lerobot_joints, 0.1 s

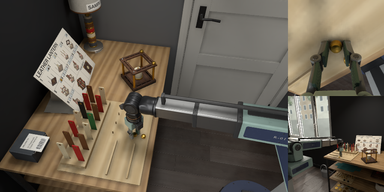R joints 8 82 124 124 0 -82 32, 745 -93 26, 0 0 -100, -64 -77 0, 28. Torso joints 626. Base. Camera 604 458 917, 12 -66 -74, -98 -19 1
{"j1.pos": 7.6, "j2.pos": 81.7, "j3.pos": 124.4, "j4.pos": 124.4, "j5.pos": 0.0, "j6.pos": -81.6, "j7.pos": 31.9, "grip.pos": 29, "t1.pos": 626.3, "forward.pos": 0.0, "left.pos": 0.0, "turn_left.pos": 0.0}

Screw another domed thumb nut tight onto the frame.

{"j1.pos": 7.6, "j2.pos": 81.7, "j3.pos": 124.4, "j4.pos": 124.4, "j5.pos": 0.0, "j6.pos": -81.6, "j7.pos": 31.9, "grip.pos": 12, "t1.pos": 626.3, "forward.pos": 0.0, "left.pos": 0.0, "turn_left.pos": 0.0}
